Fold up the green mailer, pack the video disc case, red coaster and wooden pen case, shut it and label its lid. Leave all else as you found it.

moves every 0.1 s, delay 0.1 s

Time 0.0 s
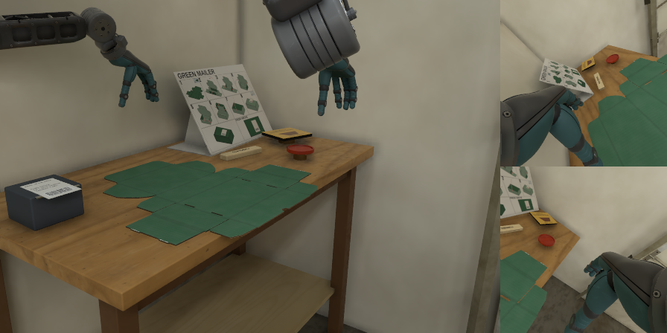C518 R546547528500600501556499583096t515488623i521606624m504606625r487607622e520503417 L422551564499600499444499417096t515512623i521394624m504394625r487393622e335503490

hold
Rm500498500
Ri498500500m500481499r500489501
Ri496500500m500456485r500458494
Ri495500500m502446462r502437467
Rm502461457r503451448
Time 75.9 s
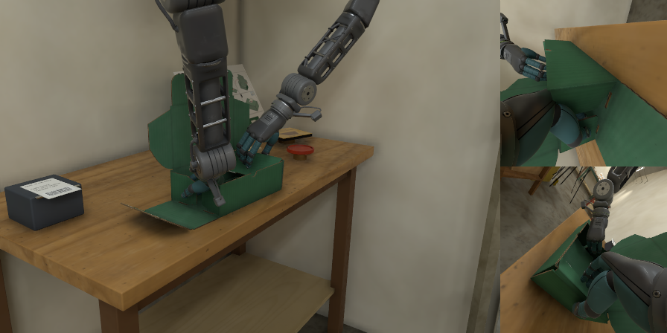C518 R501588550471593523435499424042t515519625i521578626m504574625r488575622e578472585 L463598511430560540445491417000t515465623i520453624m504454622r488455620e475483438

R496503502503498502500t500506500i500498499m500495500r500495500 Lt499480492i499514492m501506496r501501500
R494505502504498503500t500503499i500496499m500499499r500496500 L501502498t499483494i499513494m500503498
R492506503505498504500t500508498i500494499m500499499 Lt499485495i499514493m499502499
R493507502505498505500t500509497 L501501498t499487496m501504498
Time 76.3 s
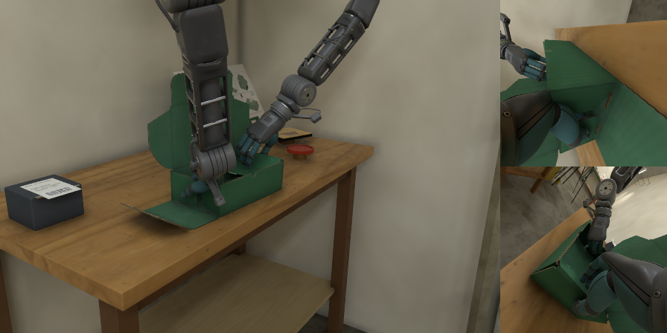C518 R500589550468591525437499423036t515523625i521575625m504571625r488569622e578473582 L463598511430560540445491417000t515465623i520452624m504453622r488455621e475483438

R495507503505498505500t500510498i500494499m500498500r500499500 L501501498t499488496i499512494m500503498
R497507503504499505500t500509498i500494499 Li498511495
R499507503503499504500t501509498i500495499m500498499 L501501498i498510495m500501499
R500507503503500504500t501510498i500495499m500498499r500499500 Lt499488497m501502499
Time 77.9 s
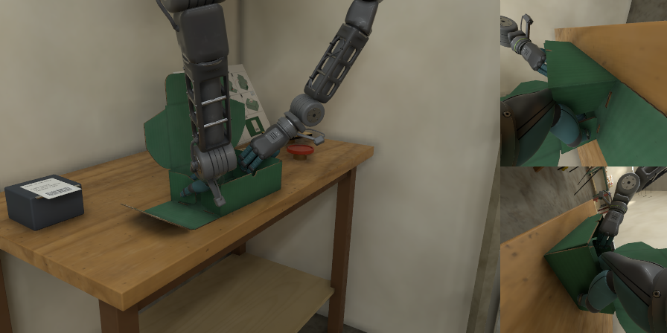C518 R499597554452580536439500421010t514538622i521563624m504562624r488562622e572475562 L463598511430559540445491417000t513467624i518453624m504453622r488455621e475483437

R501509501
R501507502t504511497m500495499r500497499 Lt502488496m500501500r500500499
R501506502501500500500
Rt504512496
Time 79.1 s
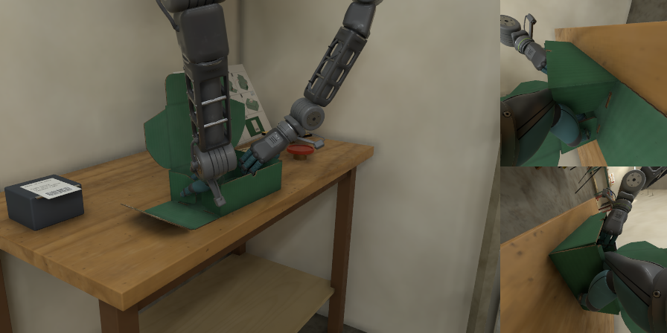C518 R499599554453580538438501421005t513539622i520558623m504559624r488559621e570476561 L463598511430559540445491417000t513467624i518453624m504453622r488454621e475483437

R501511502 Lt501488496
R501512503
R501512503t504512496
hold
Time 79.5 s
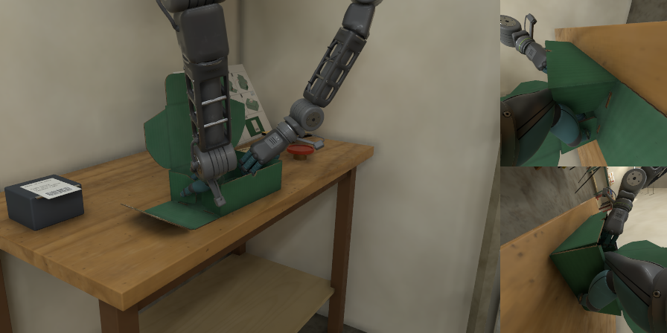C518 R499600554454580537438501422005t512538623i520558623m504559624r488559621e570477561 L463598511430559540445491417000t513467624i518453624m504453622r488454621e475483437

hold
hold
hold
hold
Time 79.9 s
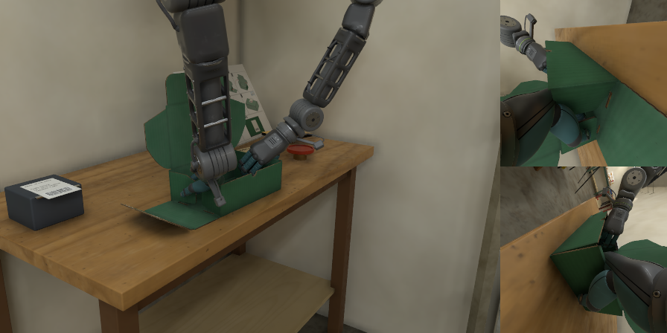C518 R499600554454581537438501422005t512538623i520558623m504558624r488559621e570477561 L463598511430559540445491417000t513467624i518453624m504453622r488454621e475483437

hold
L500500500500500500500
hold
Lt501488496m500499500
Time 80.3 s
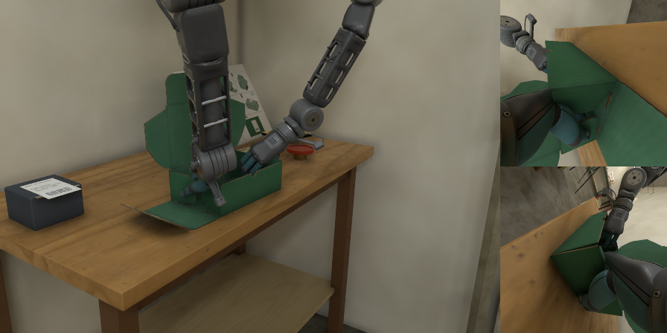C518 R499600554454581537438501422005t512538623i520558623m504558624r488559621e570477561 L463598511430559540445491417000t513467624i518453624m504453622r488454621e475483437

hold
L500500500500500500500
Li502510495
hold
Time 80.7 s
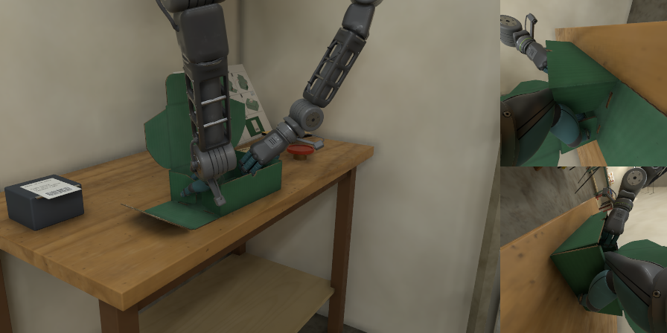C518 R499600554454581537438501422005t512538623i520558623m504558624r488559621e570477561 L463598511430559540445491417000t514467623i518453624m504452622r488454621e475483437

Li500508496
Lt500487496i496503499
Rt505513496 Lt500488496i497503499
R501509503t506521491i500492497m501496499r500498500 L501501499t500496499i500502499
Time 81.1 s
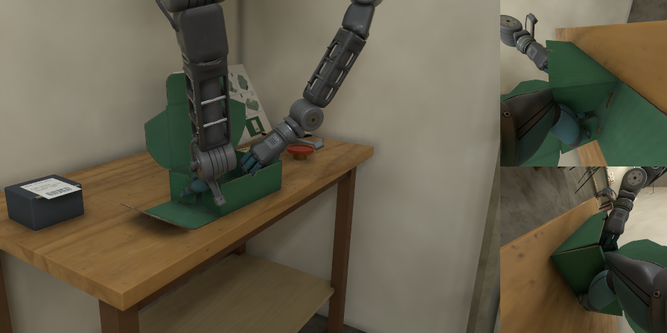C518 R499600554454581537438501422005t512538623i520558623m504558624r488559621e570477561 L463598511430559540445491417000t515466623i522452625m504452622r488454621e475483437

R500507503503499503500t506523490i500491496m501495498 L501501498500500501500t500502501i502502499
R500506503504498502500t506524490i500490496 Lt500504500i503500499m500497500r500497500
R500504503504498502500t506523490m500495498r500497499 L501500498t500505500i503497499m500495500r500495500
R500502503504498502500 L501498498t501511500i504483501m500485501r500483501
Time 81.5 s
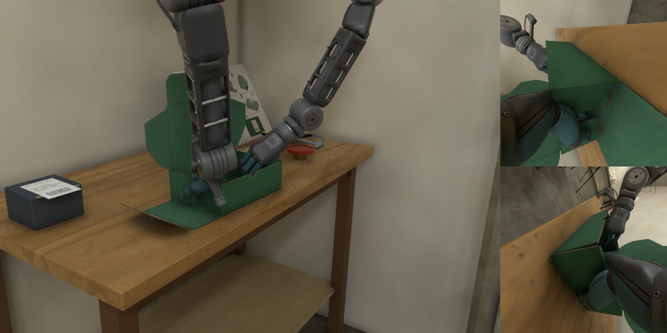C518 R499600554455581538438502422004t512539623i520558623m505558624r488558621e570477561 L463598511430559540445491417004t514470624i525452624m504450622r488452621e475483437

R500501503504499502500 L501497498t501512500i500481501m500484502r500480501
L503495497t501510500i497486501m500488502r500485500
R500501502 L505492496m500494502
L507488493t500500501i497498500r499498500
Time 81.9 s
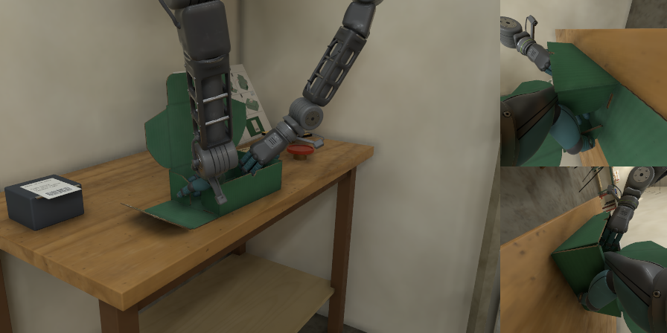C518 R499600555455580540438505421004t514539623i521558624m504558624r487558621e570476560 L464596510430559540445491417034t515483624i524434625m504434624r488432621e476482436

L509486492t500497501i497499501
L510483491500501499500t500495500i498499500m500499500
L510481490499501497500t500493500
L510478489497501491500
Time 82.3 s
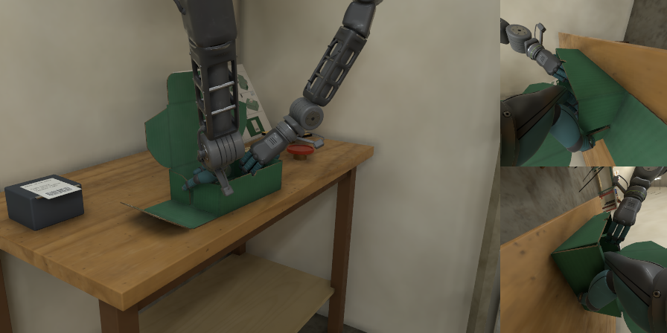C518 R499600555455580540438505421004t514539623i521558624m504558624r487558621e570476559 L467590507431560540444491417033t515480624i521432625m504432625r487431621e478477432

Rt503522490m500494498 L510475489494501485500
L506473487493502480500
L502474485492502476500
L492479482493500473500
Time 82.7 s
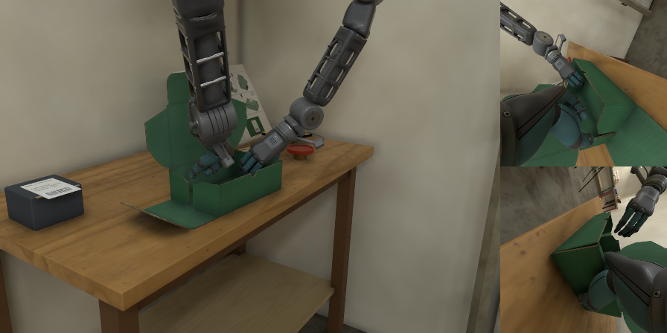C518 R499600555455580540438505421004t513539623i521558624m504558624r487558621e570476559 L471580501447576536441497419028t516475625i521432625m504432625r487431621e474467421

L481485480493499472500
L471492475498500474500
L465498469504502478500
L460505462510503481500e411494509
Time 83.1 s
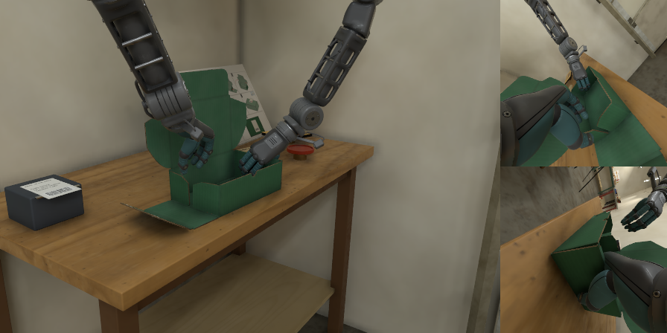C518 R499600555455580540438505421004t513539623i521558624m504558624r487558621e570476559 L465575493478593531443514419028t516475625i521432625m504432625r487431621e444462410

L458510459514505482500e438499515
L462514461514506479500
L464517466511507475500
L469520473508506474500
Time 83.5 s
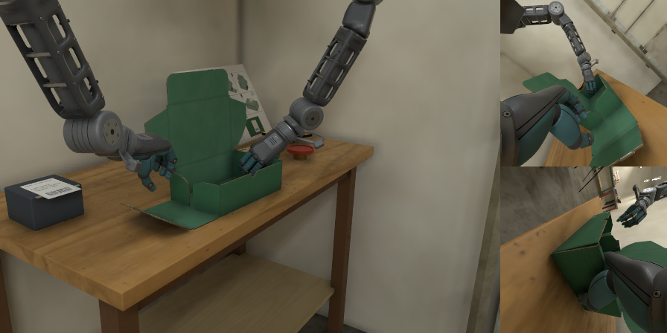C518 R499600555455580540439505421004t513539623i521558624m504558624r487558621e570476560 L450579477505588547446542427028t516475625i521432625m504432625r487431621e416461415

L476523481505505477500
L485522489502504483500
L492520495500502491500
Rt502522490m500494497 L497514498500501496500
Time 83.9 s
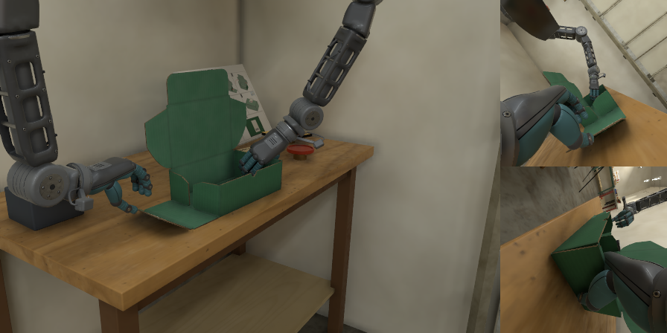C518 R499600555455580540439505421004t513539623i521558624m504558624r487558621e570476560 L442587470532579552456561434028t516475625i521432625m504432625r487431621e414475426

L501507500500500499500
hold
hold
hold
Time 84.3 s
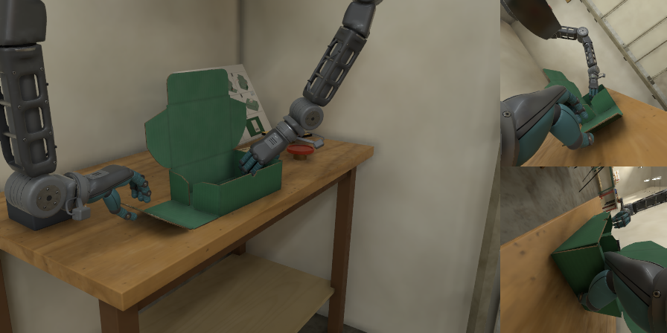C518 R499600555455580540438505421004t513539623i521558624m504558624r487558621e570476559 L442590470534579551457561434028t516475625i521432625m504432625r487431621e415480430

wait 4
L503505506t499495500i500504500m500505500r500505500
L506510511
L508514515t500495500i500504500m500505500r500505500
L508514514t500495500i500504500m500505500r500505500
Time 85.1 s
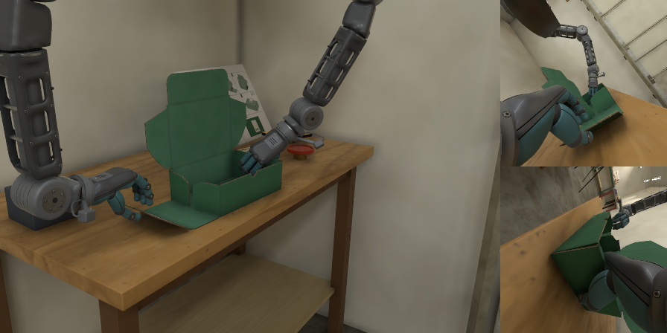C518 R499600555455580540439505421004t513539623i521558624m504558624r487558621e570476560 L443592473534579552457562434020t515471625i521435625m504436625r487436621e416481431

L506510512t500495500i500504500m500505500r500505500
L504506508t500495500i500504500m500505500r500505500
L501502503t500495500i500504500m500505500r500505500
Rt501521491m501493497 Lt500495500i500504500m500505500r500505500
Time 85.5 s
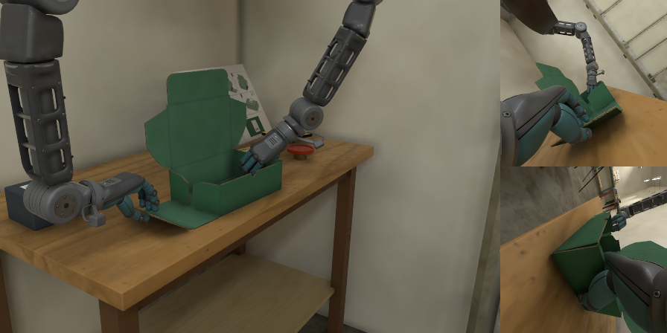C518 R499600555455580540438505421004t513539623i521558624m504558624r487558621e570476560 L445596477534579551457562434009t515465625i521440625m504442625r487442622e418485435

L501499501t500495500i500504500m500505500r500505500
L501497501t500498500i500504500m500505500r500505500
L502488504498500501500t500500499i500504500m500500499
L505479507496500503500i500505500r501500500
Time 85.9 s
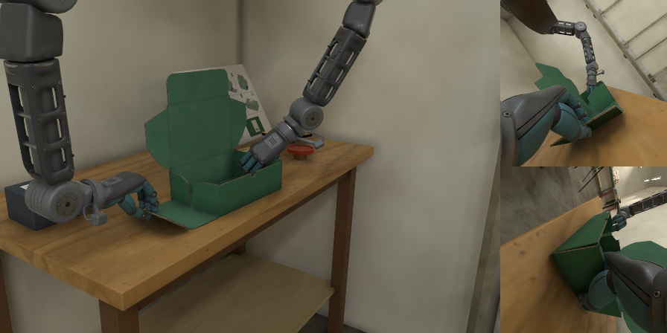C518 R499600555455580540438505421004t513539623i521558624m505558624r487558621e570476560 L446595477533579551457561434003t515464625i521445625m504446626r487447622e418485435

L508472510493500505500t501492498i500501499m500503499r501502499
L511469514492500505500t501484496i499504498m500505499
L514469519491500506500t502478493i499507497m500507498r500503499
L516470522491500506500t502477491i499508496r500504498
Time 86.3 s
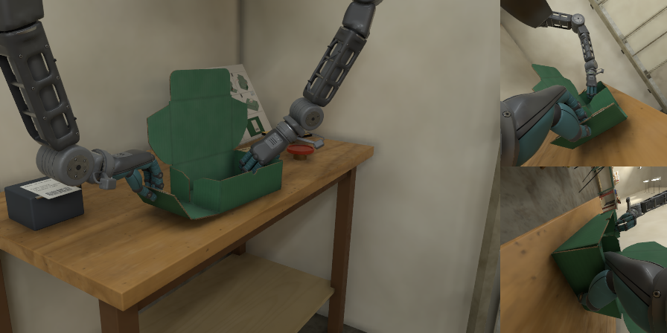C518 R499600555454580540439504421004t513539623i521558624m505558624r487558621e570476560 L449584481528586543453551428000t515462625i521448624m504447626r488446622e413472424

L518473526491500506500m501507496r501506497
L519477527490499506500m501508496r501507497
L522481530490499506500t503479492i500508497
L524484531490499506500
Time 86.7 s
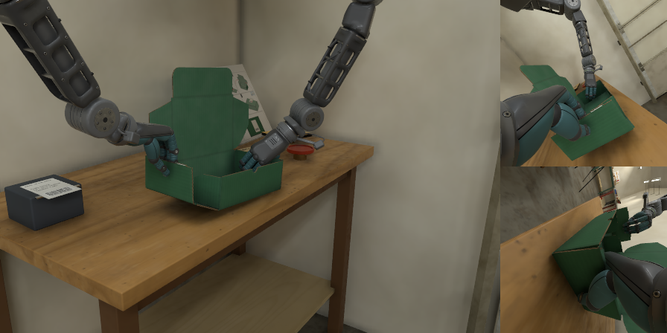C518 R499600555454579540439504421004t513538623i521558624m505557624r487557621e570477559 L456575490520594529449535422000t514461625i520448624m504447626r487444623e408463419

L523488533490500507500
Rt501523490r501500500 L523492533491499507500
L520496532492499506500
L519498527493499504500
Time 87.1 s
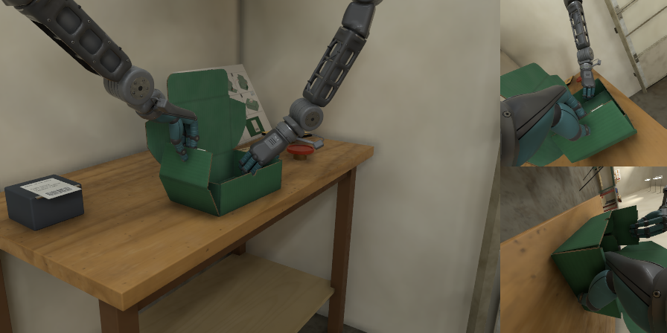C518 R499600555455579541438505422004t512538623i521557623m505557624r488557621e569476559 L464570501510598515446518418000t514461625i521447625m504447626r487444623e406465422

L510500518496500503500
hold
L499502502r502509496
L499502502
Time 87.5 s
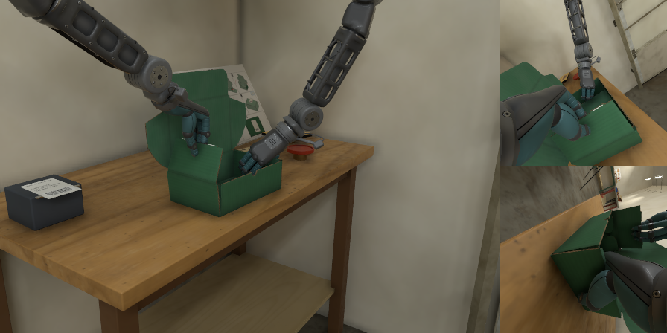C518 R499600555455579541438506422004t512538623i521557623m505557624r488558621e569476558 L468570506507599509445511417000t514461625i521447625m504447626r487444623e406470427

hold
Lt501489497i499504499m500504498r500505498
L500500501t499500500i500501500m500501500r499500500
L499498499t500502500i500498500m500498500r500498500
L498497497t500504500i500496500m500496500r500496500
L492497487502499499500t501509499i500489500m500486500r500489499
L483498474503499498500t501520499i500480500m500483499r501485499
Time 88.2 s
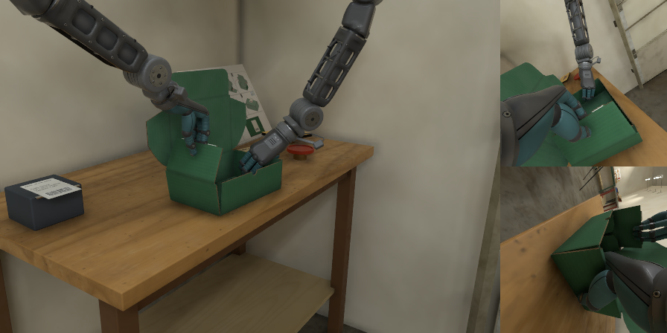C518 R499600555455579541438505422004t512538623i521557623m505557624r488558621e569476559 L468569506507599510446512417005t514465625i521445625m504444626r487442623e406469426

L475499461504498497500t501520498i500484500m500485499r501490498
Rt503523490 L470500456505498496500t500512499r500492499
L469502452506498496500t500501500
L466507452506499497500t500496501r500497500
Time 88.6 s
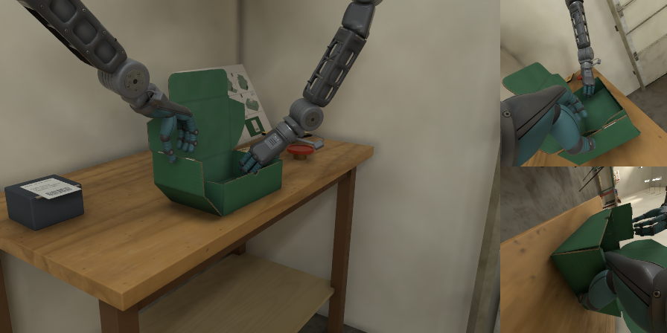C518 R499600555454579541438505421004t512538623i521557623m505558624r488558621e569477559 L459568493510598515448518416044t515485624i521426625m504426626r488428621e407458417

L469516457506499497500
L473526466507499496500
L485537480508499495500
L498546496508500495500
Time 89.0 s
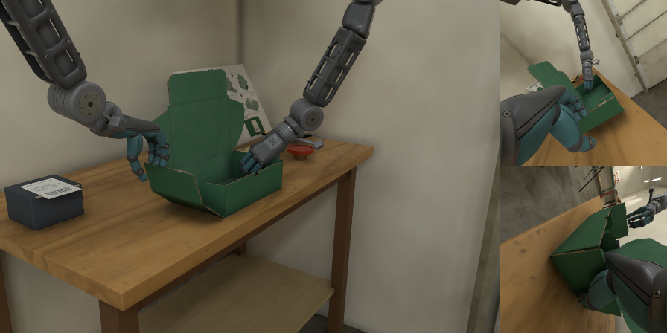C518 R499600555454579541439505421004t512538623i521557623m505558624r488559621e569477559 L447573476515596524451528418041t515481625i521426625m504426626r488425622e410453413

L512541514507500496500
L522526528507500496500
L525507533506500496500
L524493532505501497500
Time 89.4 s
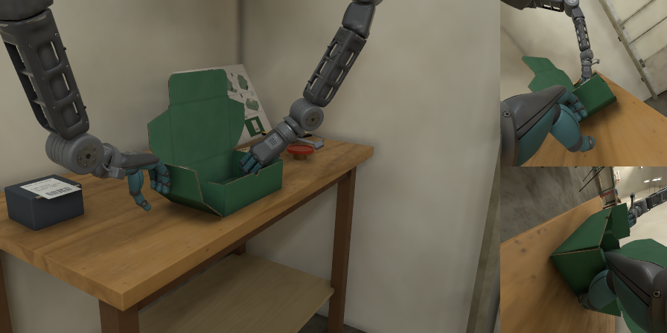C518 R499600555454579541439505421004t512538623i521557623m505558624r488558621e569477559 L450588479521591535453541421040t515481625i521426625m504426626r488425622e419470420

L522486529506500497500
L522487528507500496500
L522492530507500496500
L519498530507501496500
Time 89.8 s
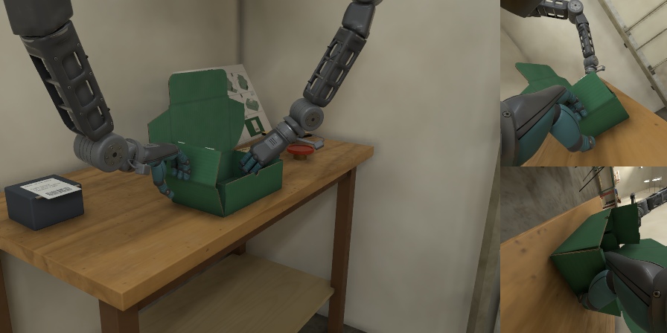C518 R499600555454579541439505421004t512538623i521557623m505558624r488558621e569477559 L460584492525587543456550425040t515481625i521426625m504426625r488425622e422474422

L515504527504501500500
L511507524500501505500i500495501
Rt504524489i500493497r499500500 L512509523492501513500i500490503m500494502
Rm500495497r500498499 L511511523485500522500i500486504m500491503
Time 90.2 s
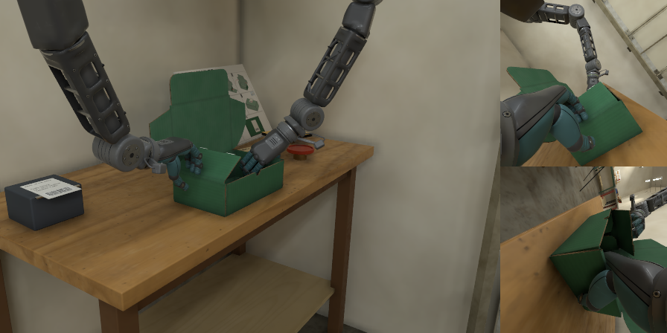C518 R499600556454579541439505421004t512537623i520556623m505556624r488558621e570476559 L465584501527584547455554429032t515481625i521436622m504433623r488425622e425478425

Rt505526488 L508511519483499528500i500479506m500496501
L506514516486497531500i500470508m499500500
Rt505525489i499494498m500496498r500499500 L504516514490496530500i500462510m500501500
L501518512493495528500i501453511
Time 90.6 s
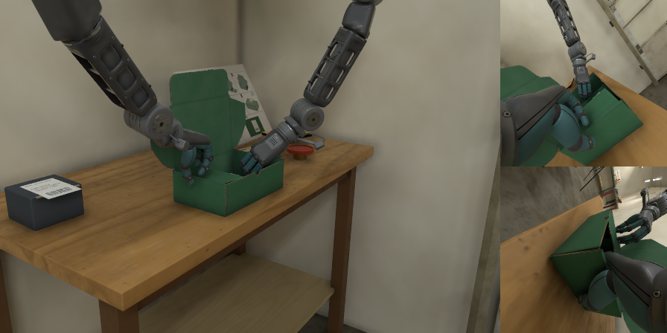C518 R499600556454579541438505421004t512536623i521555623m505556623r488557620e569476559 L469584506498596530442523422028t515481625i520452615m504424626r488425622e429476422

Rt505526489 L497517508496496521500i501446512m500500501
Li501442513m500498502
L493516503i501438512
Li501440510m500496503
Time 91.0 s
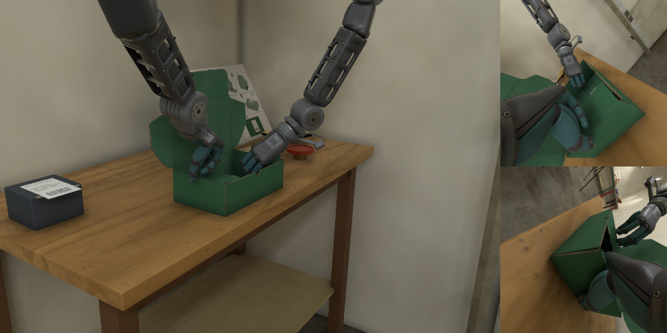C518 R499600556454579541439505421004t512537623i520556623m504556623r488557621e569477559 L470585509472593524442503419026t515481625i520453612m504429624r488425622e450475420

Lm500496503
Lm500498500
Rr500498499 Lt499498500i502495500m500500499
Ri500492497 Lt500489499i500511502m500504499r500498500
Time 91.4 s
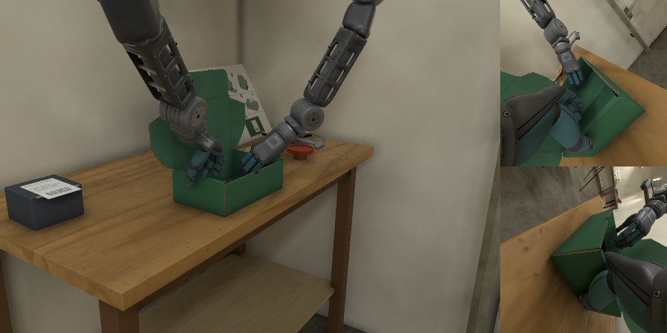C518 R499600556454579541439505421004t512537623i520557623m504557624r488557621e570477559 L469588510471593523442502418057t515482625i521396623m504424626r488425622e450477421

Li499514502
Li499510501
Lt500490498i500507501m500504499
Lt500489498i500505501
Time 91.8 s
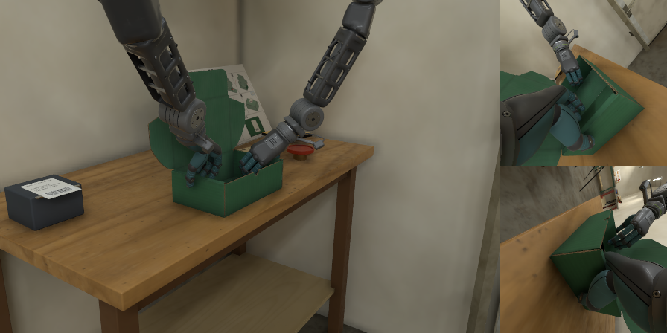C518 R499600555454579541439505421004t512538623i520557623m504557624r488557621e569477559 L468588509470593523442502418046t515479625i521410625m504426625r488423622e451477421

L500502501500500501500t500488497m500504499
L501503501501500503500t501487497i500503500m500504499
L501505501502499504500t501487497
L501506501503499505500t501486497i500503499m500504499
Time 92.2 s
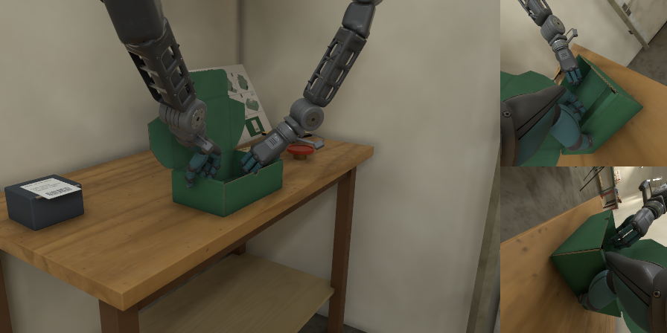C518 R499600555454579541438505421004t512538623i520557623m504557624r488557621e569476559 L468589509469592523442501418041t515477624i521415626m504428625r488423622e453477422

L500508501504500505500t502486497
L499508500504500506500t502485497i500502500
L498508499503500505500t503482496i500504500m500505499r500503500
L498508499503500505500t503482496i500505500m500506500
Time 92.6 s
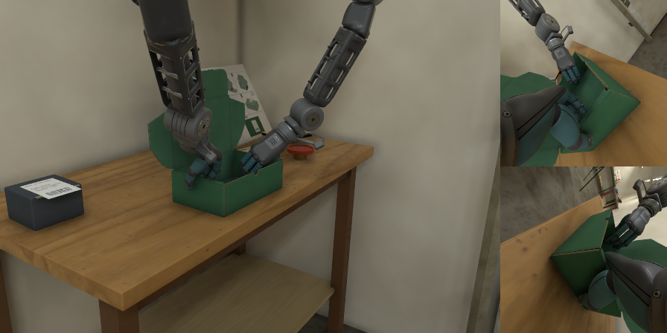C518 R499600555454579541438505421004t512538623i520557623m504557624r488557621e569476559 L467591508462588527443500418035t514475623i521418625m504430624r488423622e466475424

L497508499503500504500t504482495i500505499m501507499r500503500
L498507499503500504500t503484496i500504499m500507499r500503500
L498507499503500503500i500503500m500506499r500503500
L498507499502500503500i500502500m500506499r500503500
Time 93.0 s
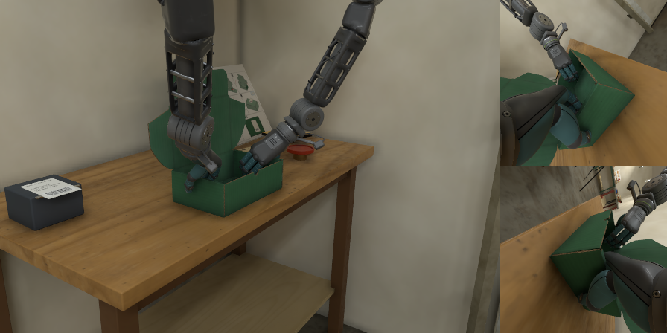C518 R499600555454579541438505421004t512538623i520557623m504557624r488557621e569476559 L466593507456585530443500418024t514468622i521424625m504434624r488427622e474475428

L498506499502500503500t503487497i500502500m500506499r500503500
L497507498t503487497i500502500
L496508498501499502500t503487497i500502500m501507499r500502500
L496509498m501508498
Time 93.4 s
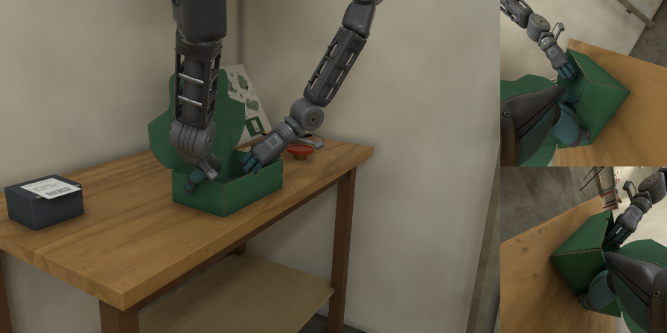C518 R499600555454579541438505421004t512538623i520557623m504557624r488557621e569476559 L466594507453582533443500418020t514466623i521427625m503435625r488430621e478475431

L497510498500499502500m501510497
L496511497500500502500
L497512497i500501500m501509498
L496513496500500501500t503485495
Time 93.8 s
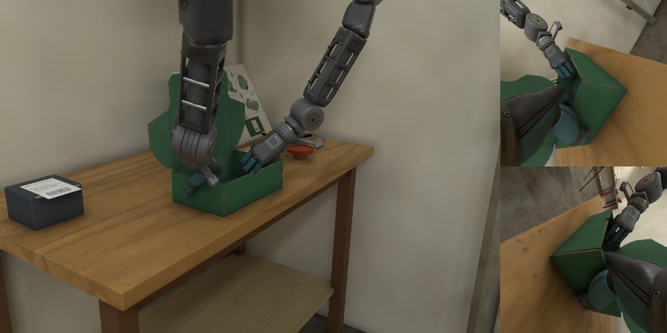C518 R499600555454579541438505421004t512538623i520557624m504557624r488557621e569476559 L465596507451580535443501418020t514466623i521428625m503433625r488432621e481476433

L497514496
L497513496499499502500
L496511496
hold
